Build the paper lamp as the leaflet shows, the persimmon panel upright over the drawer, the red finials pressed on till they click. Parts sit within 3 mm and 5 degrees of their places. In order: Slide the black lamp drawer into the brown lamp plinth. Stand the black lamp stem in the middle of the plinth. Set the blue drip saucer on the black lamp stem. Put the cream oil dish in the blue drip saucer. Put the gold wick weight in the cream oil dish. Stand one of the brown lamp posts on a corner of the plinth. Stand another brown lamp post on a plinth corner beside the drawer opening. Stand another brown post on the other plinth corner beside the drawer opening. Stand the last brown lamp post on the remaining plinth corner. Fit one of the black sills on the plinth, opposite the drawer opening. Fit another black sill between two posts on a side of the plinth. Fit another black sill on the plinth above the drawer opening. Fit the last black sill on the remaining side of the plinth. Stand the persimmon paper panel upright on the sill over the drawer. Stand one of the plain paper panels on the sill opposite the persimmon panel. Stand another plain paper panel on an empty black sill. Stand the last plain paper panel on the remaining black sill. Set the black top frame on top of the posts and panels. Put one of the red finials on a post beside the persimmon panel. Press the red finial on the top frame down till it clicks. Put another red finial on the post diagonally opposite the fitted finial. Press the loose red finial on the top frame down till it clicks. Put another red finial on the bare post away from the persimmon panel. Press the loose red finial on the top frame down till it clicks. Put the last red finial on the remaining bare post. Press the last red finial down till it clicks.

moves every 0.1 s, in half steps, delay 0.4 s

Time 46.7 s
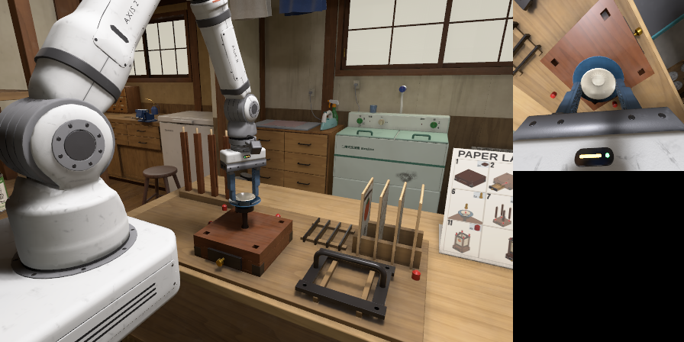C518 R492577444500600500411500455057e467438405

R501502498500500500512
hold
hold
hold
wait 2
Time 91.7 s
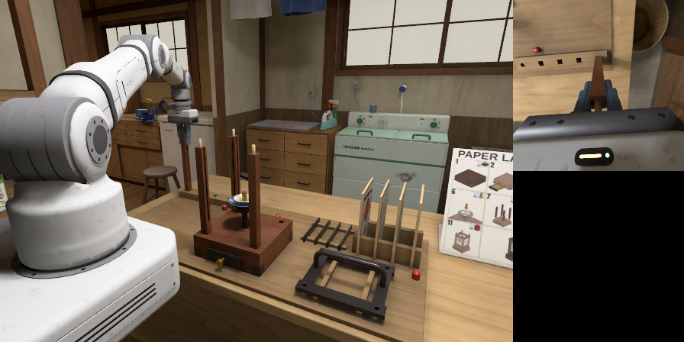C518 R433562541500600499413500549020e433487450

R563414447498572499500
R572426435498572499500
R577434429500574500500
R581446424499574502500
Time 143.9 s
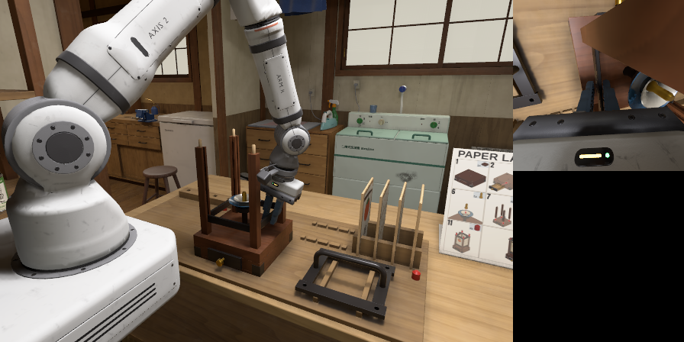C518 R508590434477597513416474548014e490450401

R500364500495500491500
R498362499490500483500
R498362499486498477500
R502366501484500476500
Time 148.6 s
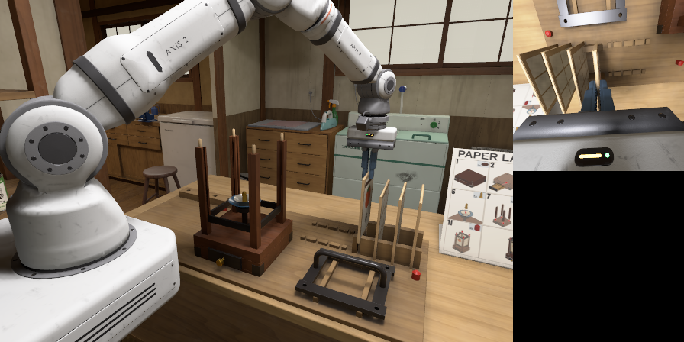C518 R573562443500600500414500551005e503461399

R404406484500548500500
R400408485502548501500
R398408484501548503500
R397410486499548502500
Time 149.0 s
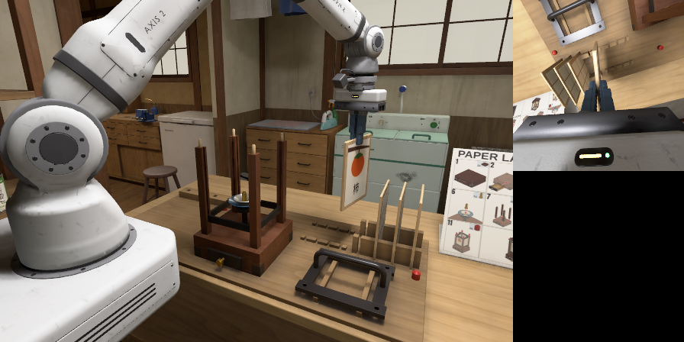C518 R561539441500600500431500573005e490445393

R395412485499548502500
R396412483499548502500
R394412482499548502500
R394416482499548502500
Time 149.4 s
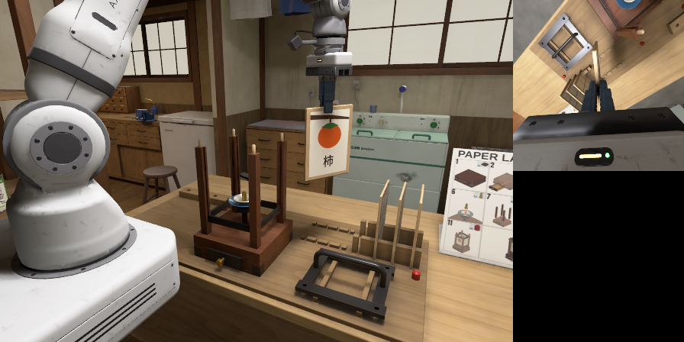C518 R541519438501600500461500592005e471430384

R390422483501548503500
R384434480501548503500
R381462479499546502500
R382494479499544502500
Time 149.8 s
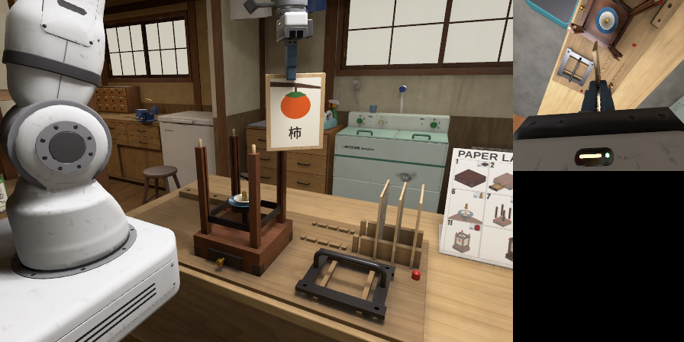C518 R518500434501600500496500600005e452421372

R411524485499536502500
R446538489499526502500
R477530497499516502500
hold
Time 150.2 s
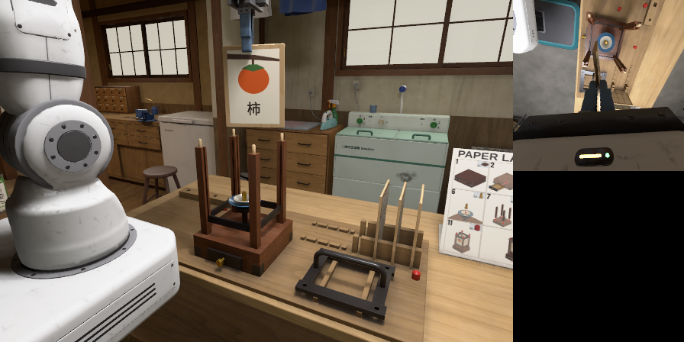C518 R494487430501600500530500595005e437418358

hold
R500500500
hold
hold
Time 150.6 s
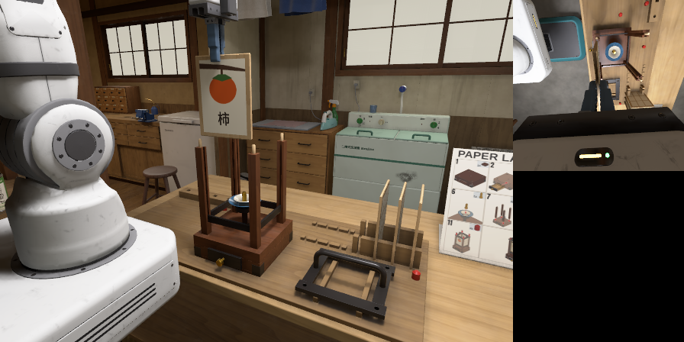C518 R481492428500600499549501587005e432418351

hold
R500502500
R500506500
R500510500
R500512500
R500512500
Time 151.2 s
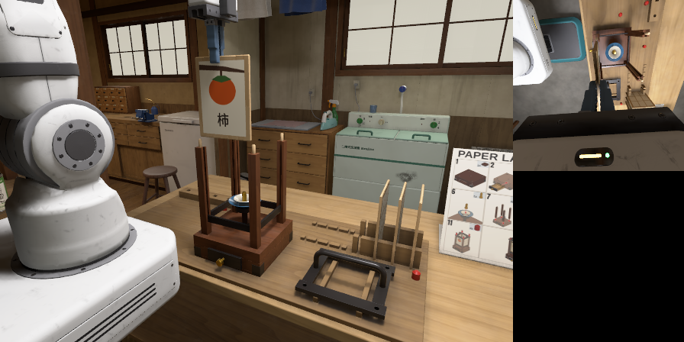C518 R481492428500600499549501587005e432418351

R500512500
R500510500
R501510498
R501512498
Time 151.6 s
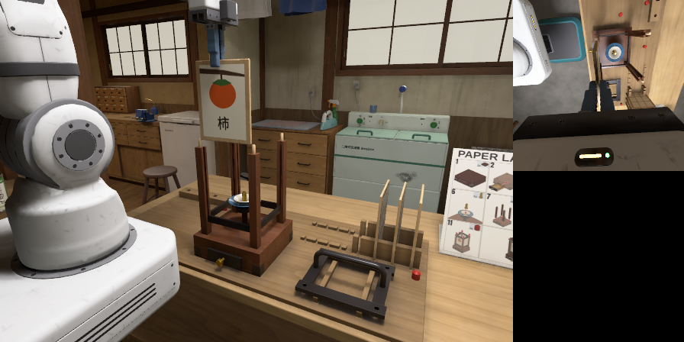C518 R481495428500600499549501587005e432418352

R500512500
R500510500
R500510500
R500512500
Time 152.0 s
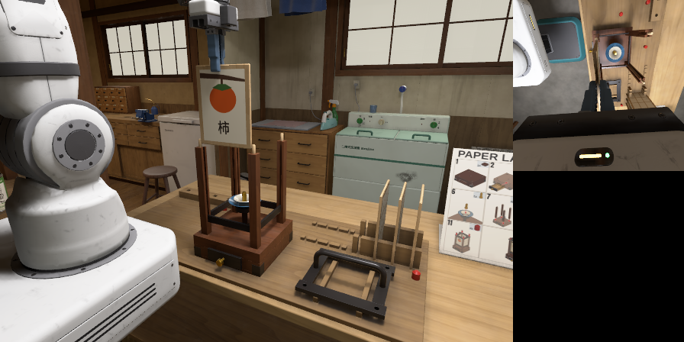C518 R481497428500600499549501587005e432418352

R500508500
hold
R500500500
hold
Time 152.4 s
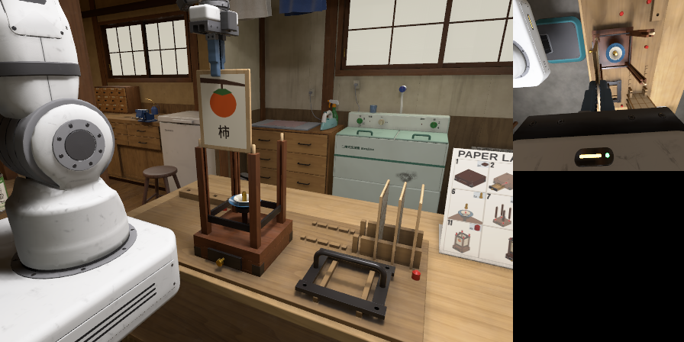C518 R481500428500600499549501587005e432418353

hold
R500522500
R498554499
R500584500
R500602500
R500612500
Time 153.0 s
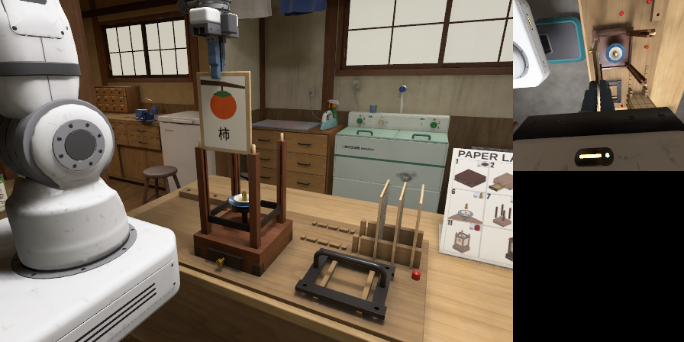C518 R481500428500600499549501587005e433418353

R500614500
R500604500
R500586500
R498560499
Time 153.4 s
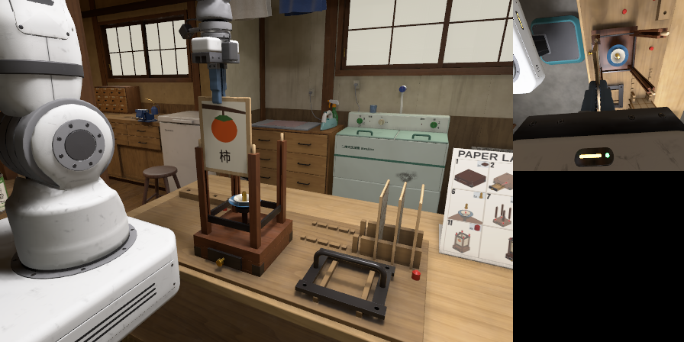C518 R481517428500600499549501587005e436418358

R499534497
R500514500
R500506500
hold
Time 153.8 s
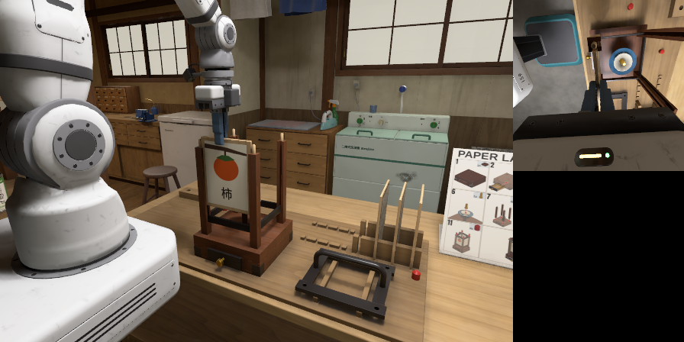C518 R481539428500600499549501587005e443420369

hold
R500498500500500500513
hold
hold
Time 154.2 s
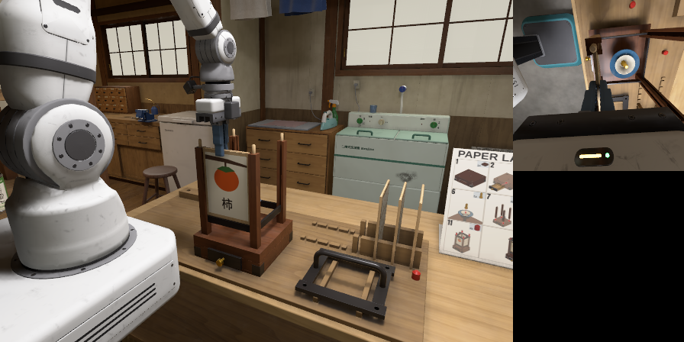C518 R481544428500600499549501587005e445420372

hold
hold
hold
R500466500
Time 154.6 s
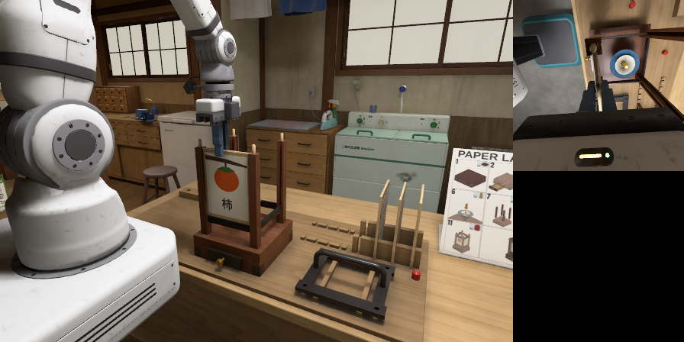C518 R481544428500600499549501587014e445420372

R503432499
R518414499
R542418503500496500508
R584440513500482500500
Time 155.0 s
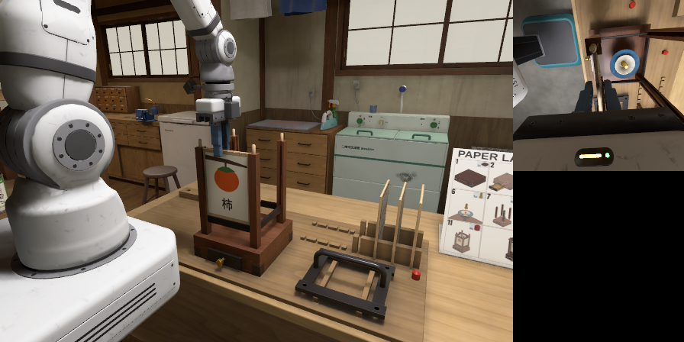C518 R481544428500600499549501587018e445420372

R616464514500466500500
R632494512500452500500
R637514512500442500500
R635530511498440499500
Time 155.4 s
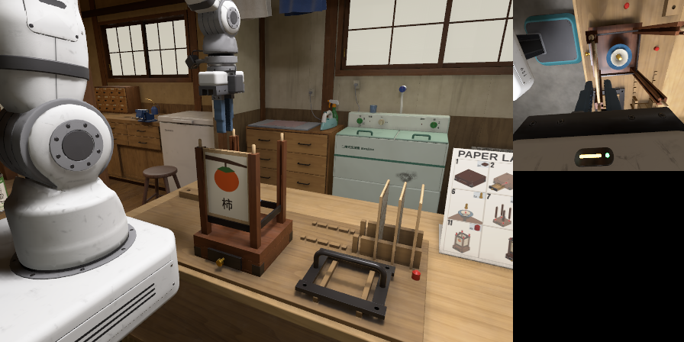C518 R483530428500600500549500587018e441419365

R633538510499438497500
R633544510501438498500
R630546511501438498500
R630550513501438498500
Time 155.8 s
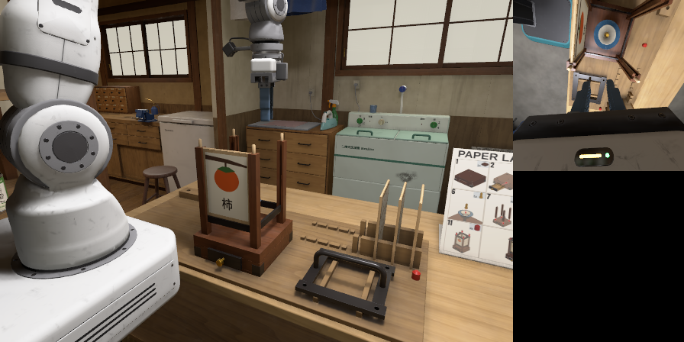C518 R511524431499600500518500598026e453422374

R629552515499438497500
R627554514499440497500
R624560515501440498500
R616568514501438498500
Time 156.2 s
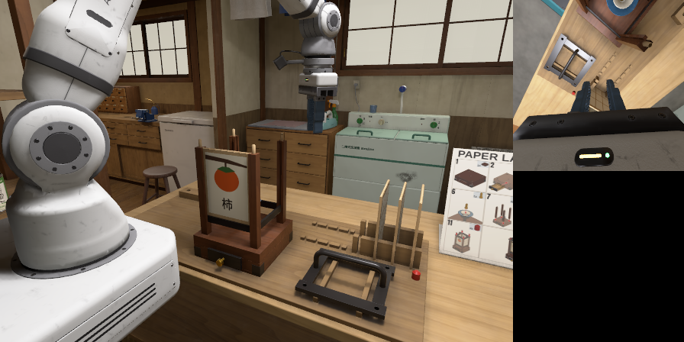C518 R539533433499600500473500596026e473431384

R604576511501442498500
R575574509501458498500
R543562506501474498500
R516536503
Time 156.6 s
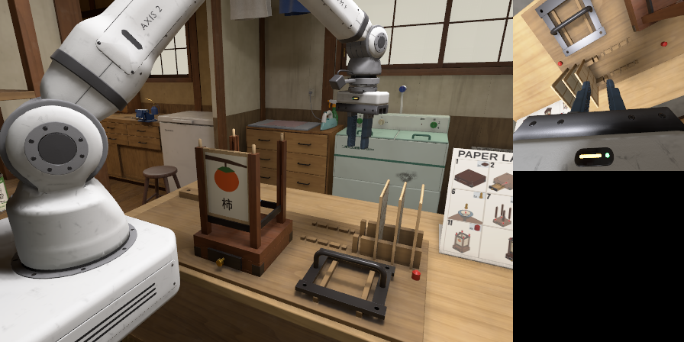C518 R566544436499600500434500575026e494447392

R504514502501496498500
hold
hold
hold
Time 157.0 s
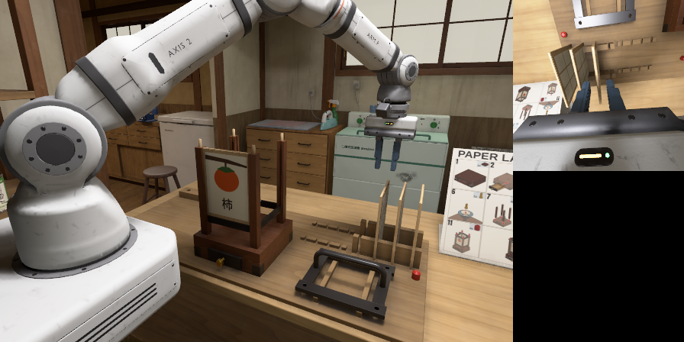C518 R583558437499600500414499550026e508465396

hold
R500528500
R500556500
R500568500
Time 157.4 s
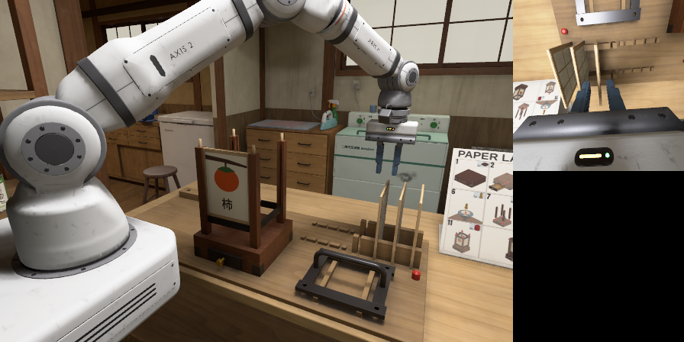C518 R583560438499600500413499549026e508466396

R500556500
R498532499
R500510500
hold
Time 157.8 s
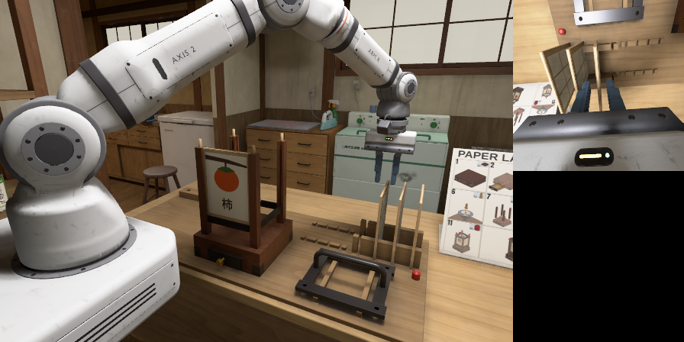C518 R583568438499600500413499549026e510468397

R500500500500500500474
hold
hold
hold
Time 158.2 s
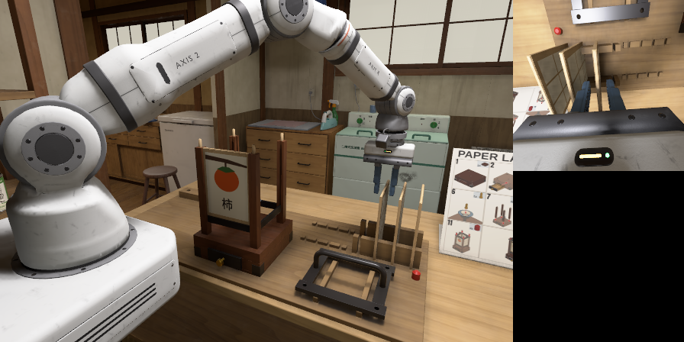C518 R583574438499600500413500549026e511472398

hold
hold
hold
hold
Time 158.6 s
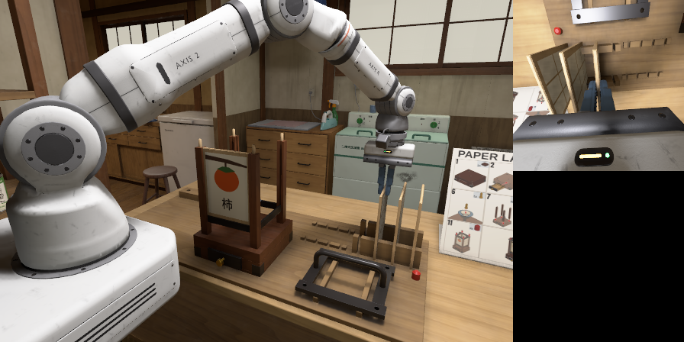C518 R583574438499600500413499549006e511472398

R498468499
R498434499
R496410500500510500500
R489402504500522500500
R472392514500540500500
R450386520500554500500
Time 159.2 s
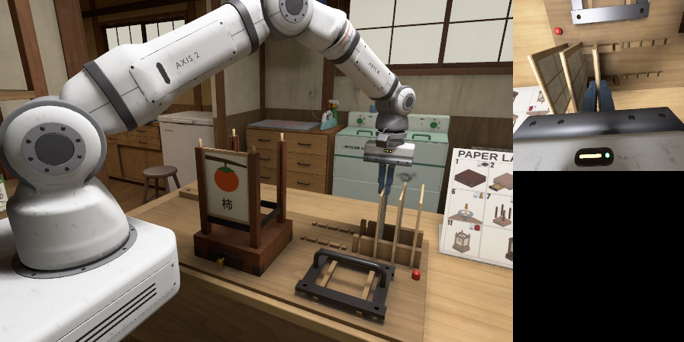C518 R583572438499600500413500549005e511471398

R434388526500562500500
R426396529499564502500
R420402533501564503500
R416404533501564503500
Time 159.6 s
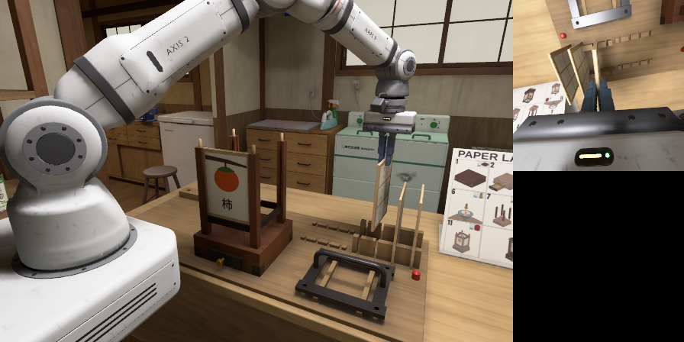C518 R581551439500600500422500562005e505460396

R414402532500564500500
R413406530499564502500
R409408528499564502500
R408410525499562502500
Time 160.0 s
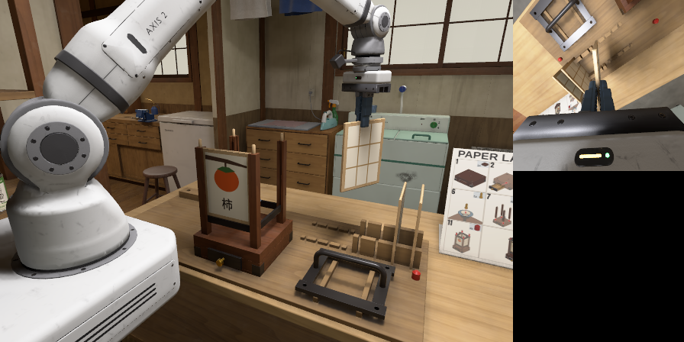C518 R565528445500600500458500591005e491446394

R403412523502562501500
R399418521502560501500
R394428519499546502500
R387442518499528502500
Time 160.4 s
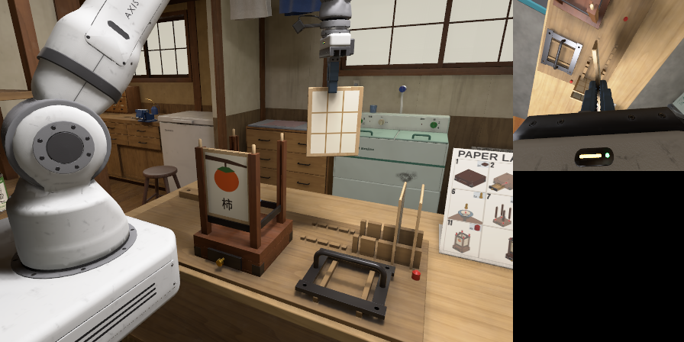C518 R547508452500600499505500600005e477436392

R381472518
R384500517500504500500
R414524513
R450536509501500503500
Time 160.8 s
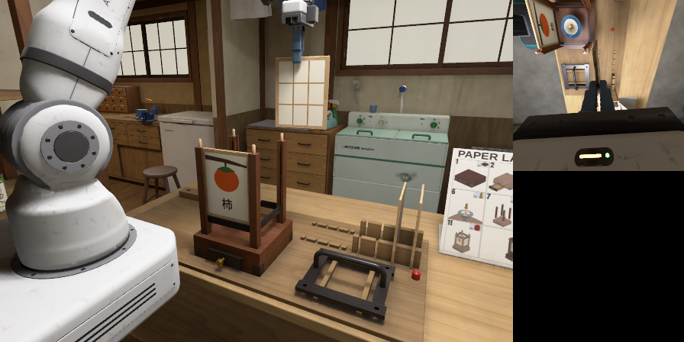C518 R525491457500600500544500590005e463428388

R481528503
R494510499
hold
hold
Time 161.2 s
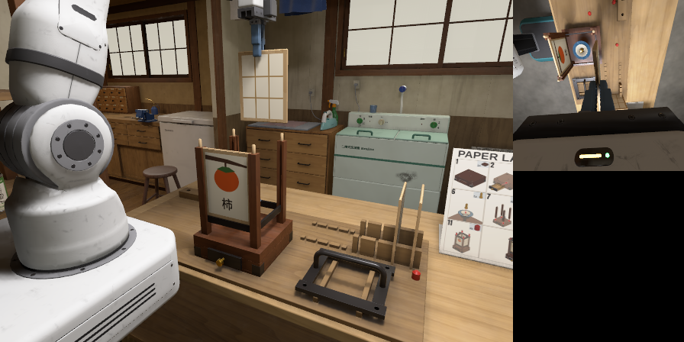C518 R502489460501600499550500587005e452424383

hold
hold
R500504500
R501510498
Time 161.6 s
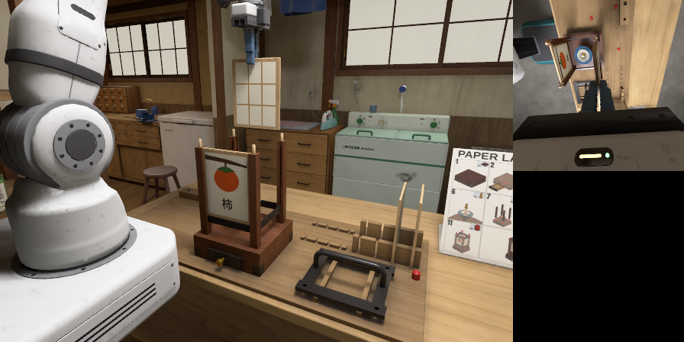C518 R499492460500600500549500587005e451423382

R501512498
R501510498
R501510498
R501512498
R500512500
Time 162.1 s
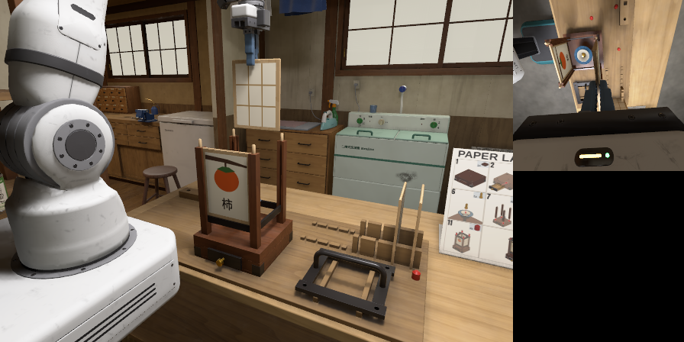C518 R500494460500600500549500587005e451423382

R500512500
R500510500
R500510500
R500510500
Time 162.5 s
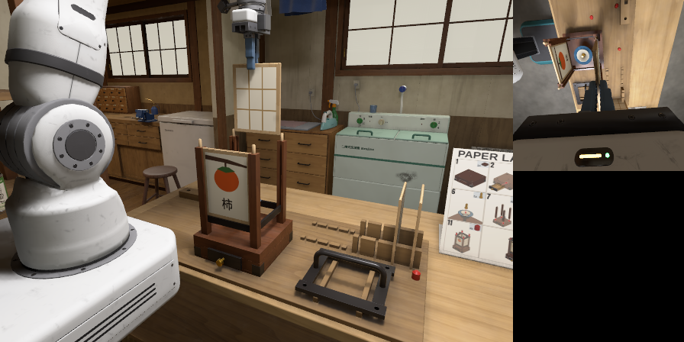C518 R500496460500600500549500587005e451423382

R500512500
R501512498
hold
R500502500
